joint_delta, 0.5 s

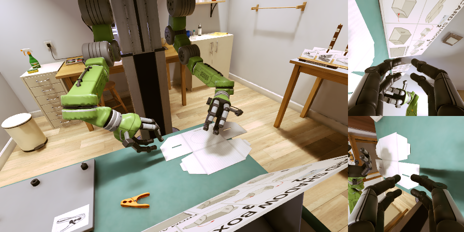R joints 12 4 81 1 81 -117 118, 556 -128 91, 0 68 -73, 0 -73 -68, 20, tips 18 -18 146, 18 18 146, -18 18 146, -18 -18 146. L joints 5 -28 77 32 107 -56 114, 626 59 134, 72 -68 -9, 27 16 95, 20, tips 18 18 147, 18 -18 147, -18 -18 147, -18 18 147. Torso joints 643. Base. Camera 975 -194 467, -78 27 -56, 37 93 -7

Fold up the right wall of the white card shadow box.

R500499501500501499500501i500500500m500500500r500500500 L536682480396361106554501i500500500m500500500r500500500 B500500500
